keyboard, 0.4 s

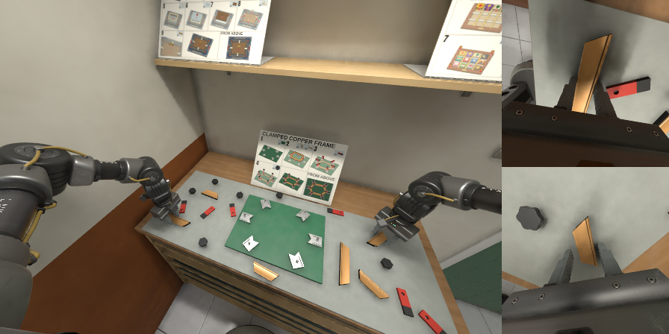R 520 642 327, 0 100 0, -48 0 88, 44. L -347 665 422, 0 100 0, 38 0 93, 30. Base. Camera 688, 0 65 76, 100 0 0

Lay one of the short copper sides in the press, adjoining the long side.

L> d6 r33 s2 e3 x30
